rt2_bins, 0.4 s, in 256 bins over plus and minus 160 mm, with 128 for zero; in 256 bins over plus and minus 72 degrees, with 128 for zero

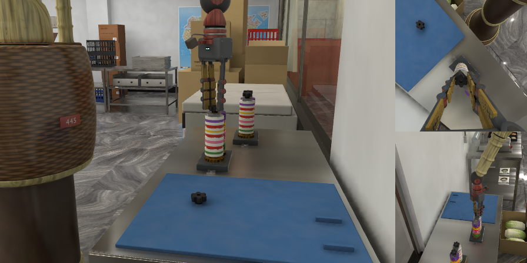R 449 304 191, 1 0 -100, -95 32 -1, 32. Base. Camera 935 -570 361, -51 82 -25, 85 53 0

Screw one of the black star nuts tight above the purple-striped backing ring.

0 128 128 128 128 128 52 254 128 128 128
